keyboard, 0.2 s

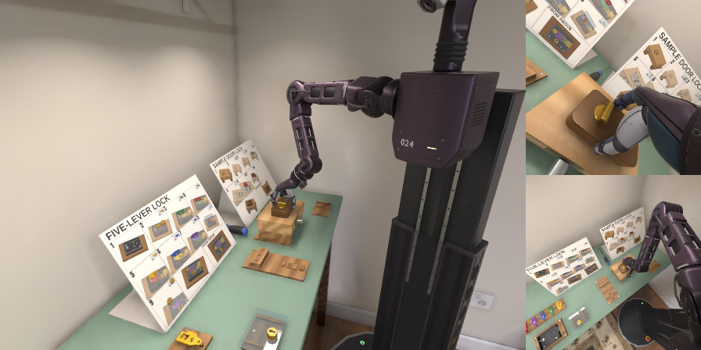R 72 532 1032, 1 100 5, -93 -1 37, 63, tips 12 2 105, 19 78 107, 5 77 105, -9 36 47, -18 35 43. Base. Camera 652, -1 37 93, 100 2 0

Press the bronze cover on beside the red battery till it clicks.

> s2 x15
